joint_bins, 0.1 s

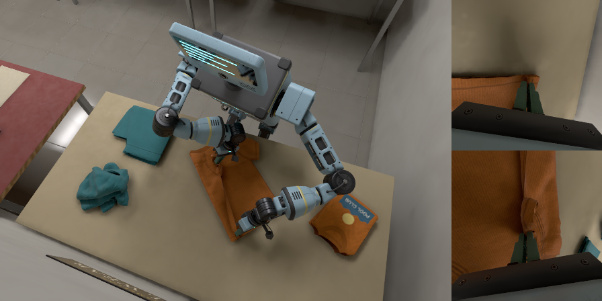R joints 126 -9 -109 120 -105 98 71, 328 18 32, 43 -26 -86, 74 -45 50, 4. L joints 87 61 -65 110 64 -57 -72, 571 273 29, 49 -29 -82, 71 -41 57, 4. Torso joints 365. Base. Camera 769 366 1239, -38 -25 -89, -51 86 -3

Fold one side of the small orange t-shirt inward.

130 129 131 127 131 129 125 7 128 128 128 128 128 128 128 0 128 128 128 128
